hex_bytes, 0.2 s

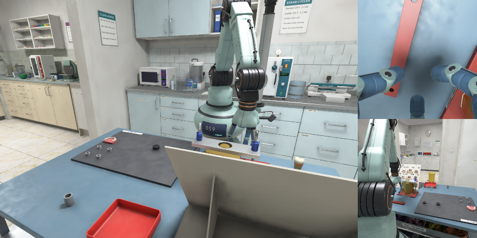R 245 322 621, 3 100 3, -61 4 -79, 36, tips 0 -25 146, 23 13 147, -23 13 147. Base. Camera 1262, 0 32 95, 100 0 0

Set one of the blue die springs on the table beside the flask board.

7DE9016847DE80E9ADC9780080080C7EF7EF8068147EF806800800800
